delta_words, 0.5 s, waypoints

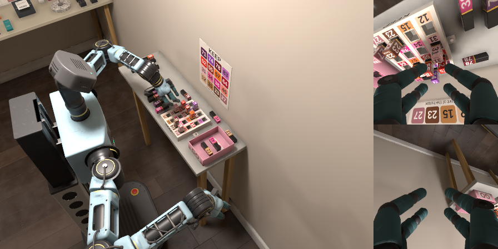R 60 1042 471, 28 88 38, -80 0 60, 27, tips 19 -22 131, 19 21 131, -19 21 131, -19 -21 131. L -105 1101 1036, 46 89 7, -16 1 99, 25, tips 19 21 131, 19 -21 131, -19 -21 131, -19 21 131. Base. Camera 1228, -3 78 62, 100 4 0

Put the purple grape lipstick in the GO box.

R right 0 tipaway 0 open 1t500500500i500500500m500500500r500500500 L left 75 down 49 away 100 ccw 30 close 1t500500500i500500500m500501500r500500500
